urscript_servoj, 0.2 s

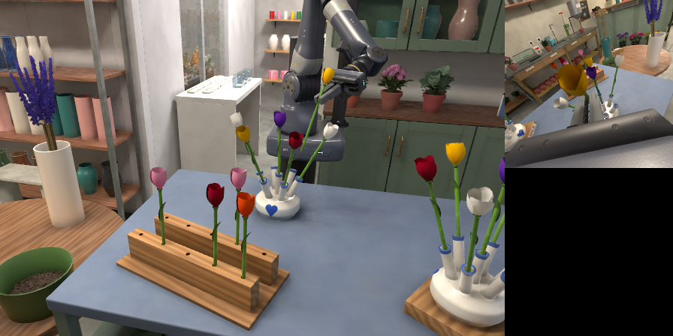R joints -45 14 116 -76 73 128, 427 79 306, 71 -60 -37, -65 -76 -1, 6. Torso joints 594. Base. Camera 1380 83 516, -90 -18 -41, -20 98 2
servoj([-0.7929, 0.2468, 2.0260, -1.3212, 1.2709, 2.2339])
rq_move(242)
set_torso([0.594])
set_base([0.000, 0.000, 0.0000])

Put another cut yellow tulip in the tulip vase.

servoj([-0.8700, 0.2944, 2.0956, -1.3060, 1.2955, 2.3665])
rq_move(238)
set_base([0.000, 0.000, -0.0003])
